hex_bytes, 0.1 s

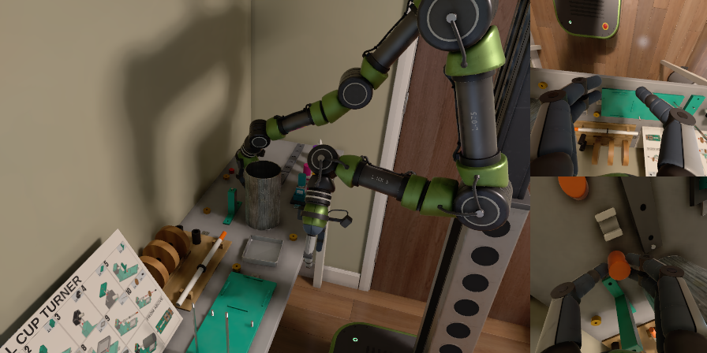R -36 905 1363, 12 99 -9, 78 -15 -60, 21, tips 0 -21 145, 12 18 147, -12 16 147. L 128 759 855, 0 100 0, -30 0 -95, 47, tips 0 33 145, 12 -31 147, -12 -31 147. Base. Camera 1751, 1 53 85, 100 -2 0

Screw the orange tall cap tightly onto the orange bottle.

87083A7667F47CA839F3B8008008008008008008007F28028008008008008008009FD800800800800800800800800800800800800
